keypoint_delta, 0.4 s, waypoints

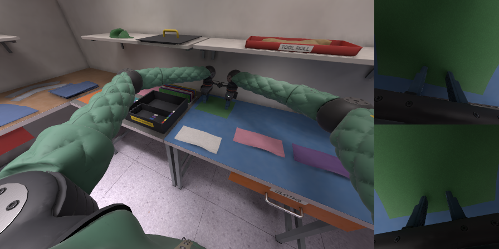R 289 495 766, 0 100 0, 49 1 87, 38. L 143 494 848, 0 100 0, -49 0 -87, 39. Base. Camera 1273, 0 66 75, 100 0 0

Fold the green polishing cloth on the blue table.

R501508499499500500499499500 L499508500503501504498501496 B500500500
